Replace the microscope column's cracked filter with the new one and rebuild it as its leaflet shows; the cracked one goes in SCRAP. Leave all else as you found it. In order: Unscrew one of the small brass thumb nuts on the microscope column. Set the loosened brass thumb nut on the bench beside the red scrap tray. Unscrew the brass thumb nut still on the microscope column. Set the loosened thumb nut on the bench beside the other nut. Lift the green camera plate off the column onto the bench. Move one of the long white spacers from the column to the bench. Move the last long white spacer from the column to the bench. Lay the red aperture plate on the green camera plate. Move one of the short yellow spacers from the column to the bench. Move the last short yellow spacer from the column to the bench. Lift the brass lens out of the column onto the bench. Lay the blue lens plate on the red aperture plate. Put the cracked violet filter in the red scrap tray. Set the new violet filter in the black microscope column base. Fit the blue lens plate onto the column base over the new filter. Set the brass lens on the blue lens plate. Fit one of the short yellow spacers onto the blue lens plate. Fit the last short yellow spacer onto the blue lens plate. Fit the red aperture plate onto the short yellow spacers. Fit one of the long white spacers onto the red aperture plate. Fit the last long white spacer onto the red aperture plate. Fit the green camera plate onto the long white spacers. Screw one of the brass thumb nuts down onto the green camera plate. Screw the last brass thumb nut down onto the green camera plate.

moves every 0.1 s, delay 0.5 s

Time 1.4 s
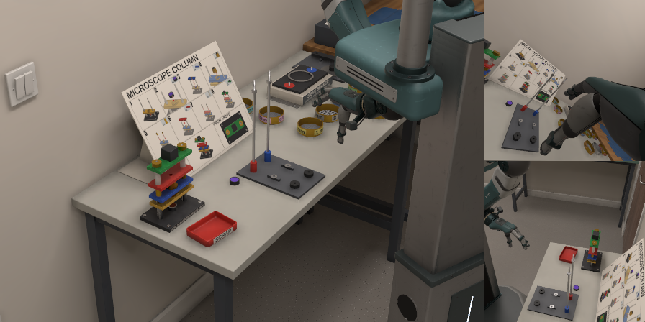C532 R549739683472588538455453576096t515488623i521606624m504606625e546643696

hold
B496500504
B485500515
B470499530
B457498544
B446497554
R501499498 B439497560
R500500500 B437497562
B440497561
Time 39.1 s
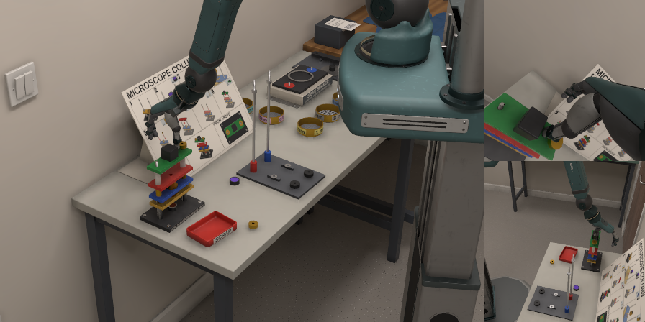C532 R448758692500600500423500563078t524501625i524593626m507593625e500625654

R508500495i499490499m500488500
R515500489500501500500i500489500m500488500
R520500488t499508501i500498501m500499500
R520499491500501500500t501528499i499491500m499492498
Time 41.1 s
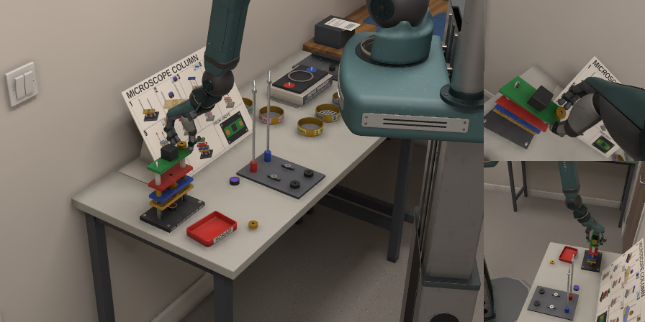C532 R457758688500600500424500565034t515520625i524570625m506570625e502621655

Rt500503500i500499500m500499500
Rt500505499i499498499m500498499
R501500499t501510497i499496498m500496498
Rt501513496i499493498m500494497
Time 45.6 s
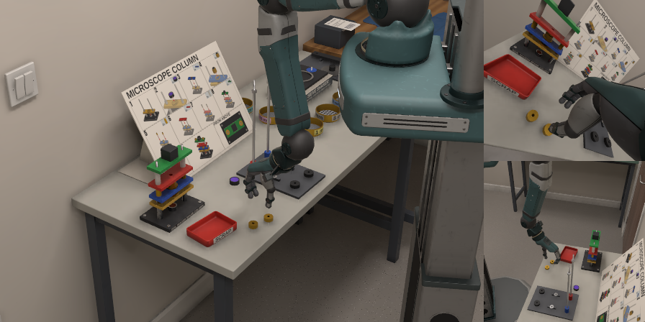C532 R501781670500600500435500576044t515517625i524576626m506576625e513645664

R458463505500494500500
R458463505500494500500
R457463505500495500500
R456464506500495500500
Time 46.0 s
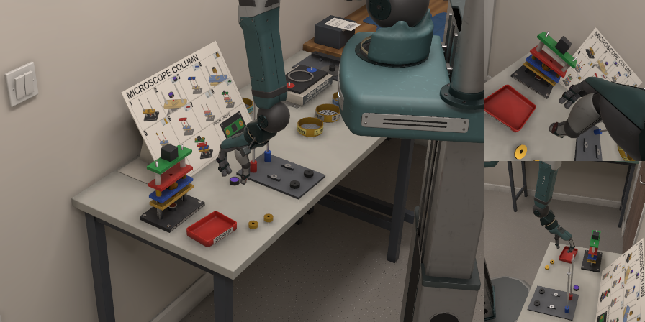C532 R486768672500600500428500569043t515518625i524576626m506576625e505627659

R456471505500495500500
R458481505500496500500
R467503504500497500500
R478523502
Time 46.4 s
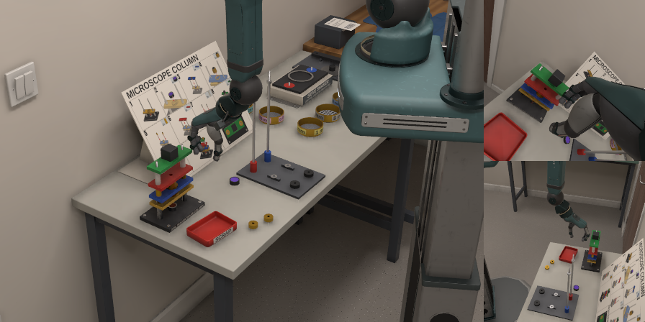C532 R467751675500600500422500563043t515518625i524576626m506576625e502612653

R490532501
R497529500500500501500
R500517500
hold
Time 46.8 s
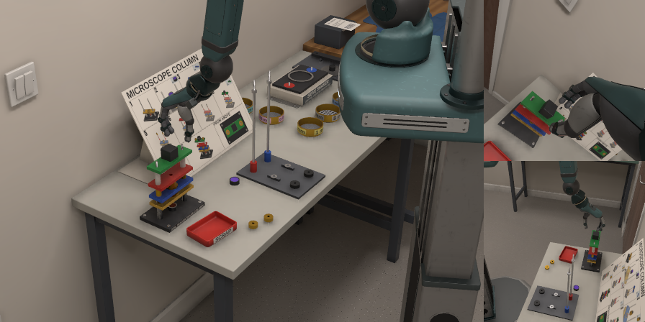C532 R452747677501600500419501558043t515518625i524576626m506576625e499608648

hold
R501500500
Rt500506500i500494500m500495500
hold
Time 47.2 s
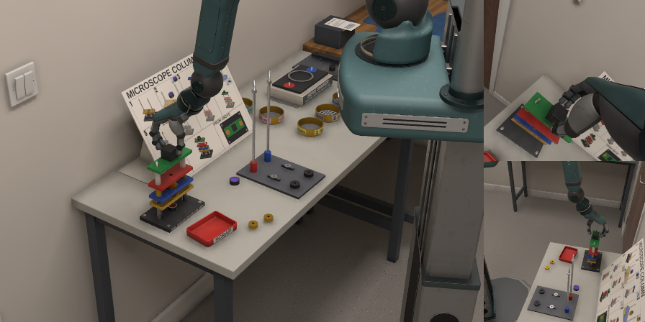C532 R450756677500600500419500558043t515518625i524576626m506576625e497619649

Rt500506500i500494500m500495500
Rt500505500i500494500m500495500
Rt500505500i500494500m500495500
Rt500502500i500499500m500495500
Rt500505499i499496499m500498499
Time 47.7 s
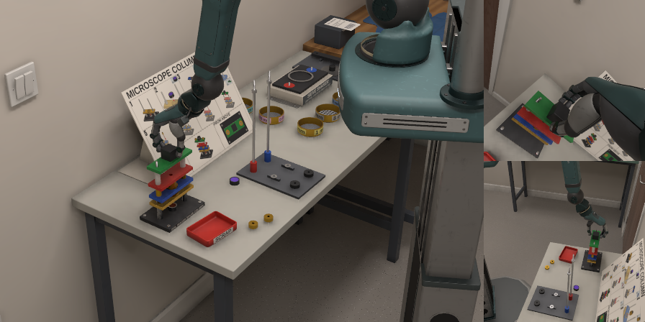C532 R450756678500600500419500558036t515522625i524572626m506573625e497620649

Rt501513497i499493498m500495498
Rt502520494i499489497m500492497
Rt502521494i499488497m500491497
R500498499t502521494i498487497m500490497
R500490499m499490496
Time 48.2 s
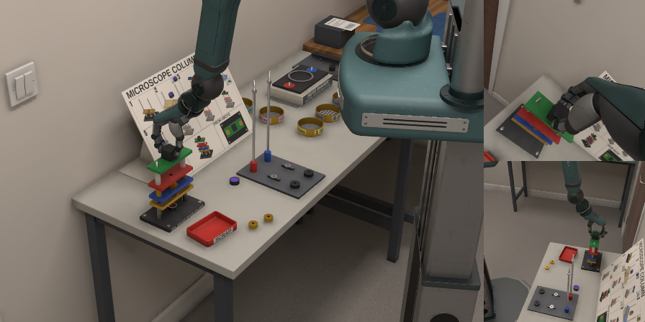C532 R450756678500600500419500558029t515525625i524569626m506569626e497619649

R500479500
R501469500
R504465500
R512478502500501500500
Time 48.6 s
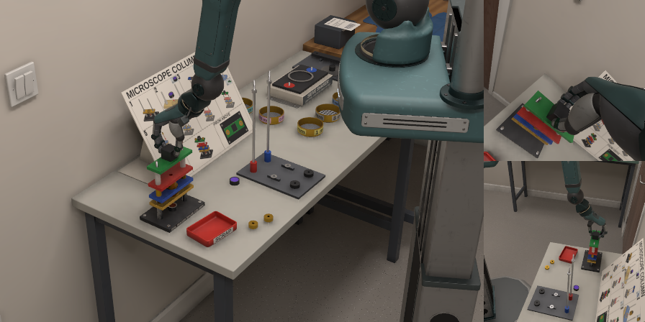C532 R450756678500600500419500558027t515527625i524568626m507568625e497619649

R521497504500503500500
R530517506500505500500
R536528507500506500500
R540534507500507500500
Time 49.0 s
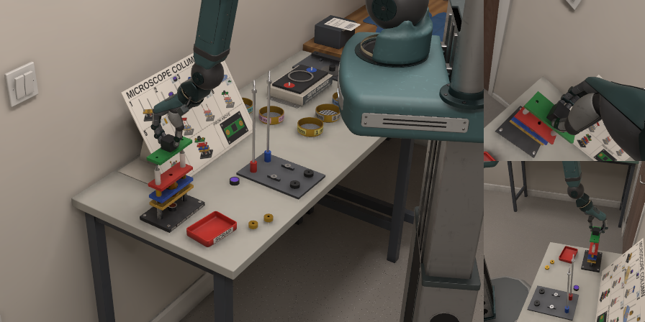C532 R451744677500600500419500558027t515526625i524568626m506568625e499609648

R540535507500507500500
R541535508500507500500
R541535508500508499500
R541534508500508500500
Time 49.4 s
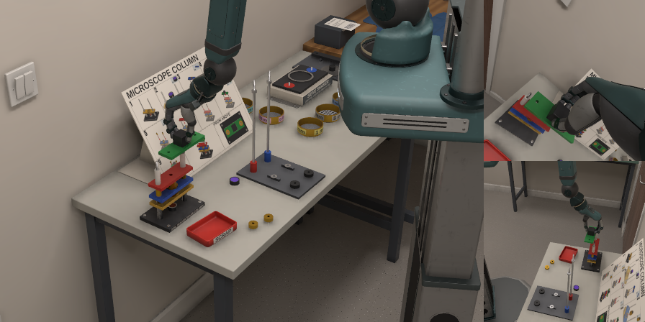C532 R462750679500600500422500563027t515526625i524568626m506568625e501611652

R540535507500508500500
R536538507500507500500
R530542506500506500500
R520545504500504500500
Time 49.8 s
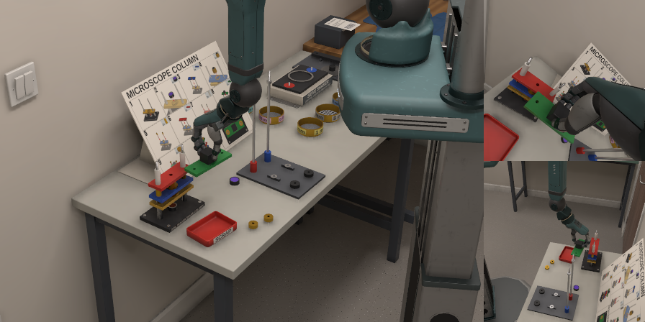C532 R478765682500600500429500571027t515526625i524568626m506568625e506624660

R510544502
R503535501
R501523500
R501511500
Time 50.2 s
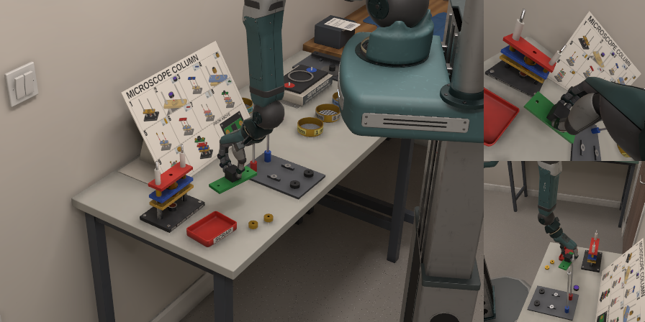C532 R492781684500600500437500578027t515526625i524568626m506568625e513640665

R501503500
hold
R500499500500500500500
R500500500t501516496i499490497m500493498
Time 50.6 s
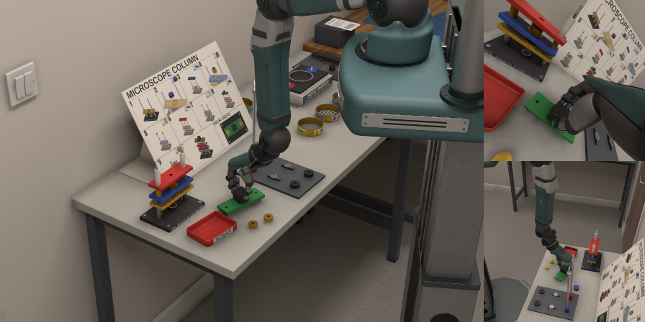C532 R495796685500600500439500579027t515526625i524568626m506568625e516655664

R500499500t500505499i500497499m500498499
Rt500499500i500501500m500501500
R500498500t500497500i500503500m500503500
R500496500t500495500i500505500m500505500
R500487500t500495500i500506500m500506500
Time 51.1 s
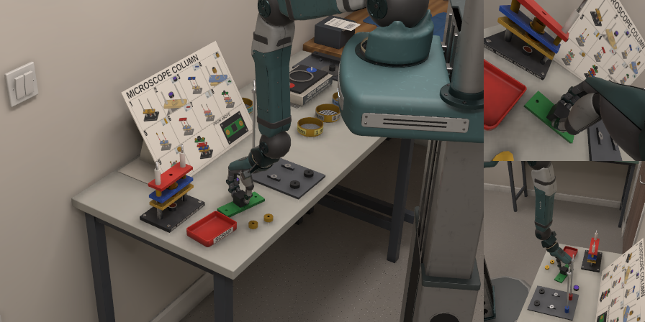C532 R495796685500600500439500579027t515526625i524568626m506568625e516656664

R499477500t500497500i500503500m500502500
R496464499500499500500
R491454497500498500500
R484451494500496500500t501501500
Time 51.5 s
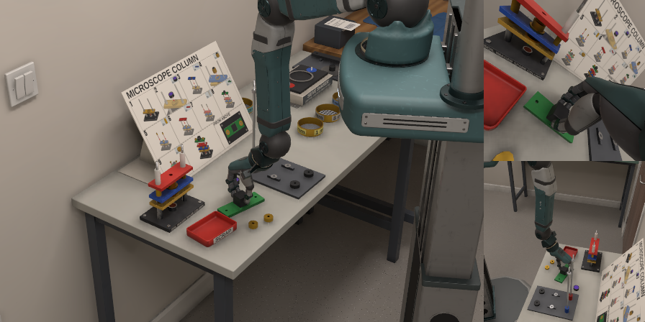C532 R495796685500600500439500579032t515523625i524570626m506570625e516655664

R476453491500494500500i500499499
R468458489500492500500
R462463487500491499500
R458468485499490500500
